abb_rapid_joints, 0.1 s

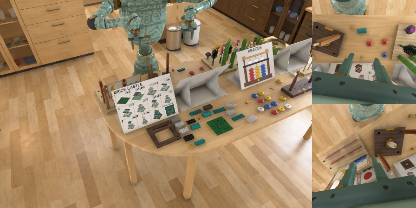R joints 85 38 -83 116 123 -116 119, 397 -135 326, 1 0 -100, 4 100 0, 40. L joints 90 64 -88 124 124 -110 95, 374 277 330, -1 1 -100, 1 100 1, 50. Torso joints 428. Base. Camera 1932 -337 1209, -71 16 -69, 24 97 -2
T_ROB_R: MoveAbsJ [85.0,37.5,-82.6,115.6,123.4,-116.4,118.6], vmax, fine, tool0;
T_ROB_R: g_MoveTo 40.4;
T_ROB_L: MoveAbsJ [90.2,64.0,-88.1,123.8,124.1,-110.2,95.0], vmax, fine, tool0;
T_ROB_L: g_MoveTo 49.7;
Set_torso [427.5];
Set_base [0.0,0.0,0.0];

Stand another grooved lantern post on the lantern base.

T_ROB_R: MoveAbsJ [83.9,46.1,-79.9,117.9,124.9,-117.8,111.4], vmax, fine, tool0;
T_ROB_L: MoveAbsJ [90.4,64.0,-88.2,123.8,124.2,-110.3,95.1], vmax, fine, tool0;
Set_base [0.1,0.1,0.0];
